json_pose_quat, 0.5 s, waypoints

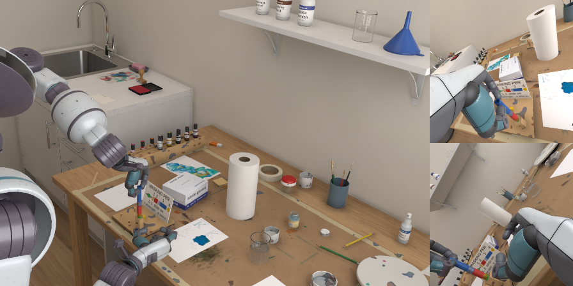R 615 17 857, 53 85 -4, 85 -53 -6, 21, tips 24 29 133, 25 87 135, 8 55 93. L 644 142 929, 7 1 -100, -86 -50 -7, 7, tips 25 -39 133, 26 -78 136, 9 -54 93. Base. Camera -171 -1099 1854, 61 66 -44, 75 -66 5
{"right": {"position": [0.615, 0.017, 0.857], "rotation": [0.354, -0.639, -0.332, -0.596], "gripper": 0.021, "thumb": [0.024, 0.029, 0.133], "index": [0.025, 0.087, 0.135], "middle": [0.008, 0.055, 0.093]}, "left": {"position": [0.644, 0.142, 0.929], "rotation": [0.021, -0.865, 0.501, -0.031], "gripper": 0.007, "thumb": [0.025, -0.039, 0.133], "index": [0.026, -0.078, 0.136], "middle": [0.009, -0.054, 0.093]}, "base": [0.000, 0.000, 0.000]}

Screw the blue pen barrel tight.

{"right": {"position": [0.615, 0.017, 0.858], "rotation": [0.354, -0.642, -0.333, -0.593]}, "left": {"position": [0.642, 0.143, 0.929], "rotation": [0.028, -0.891, 0.453, -0.022], "thumb": [0.024, -0.038, 0.133], "index": [0.027, -0.077, 0.135], "middle": [0.009, -0.054, 0.092]}, "base": [-0.001, 0.000, 0.000]}
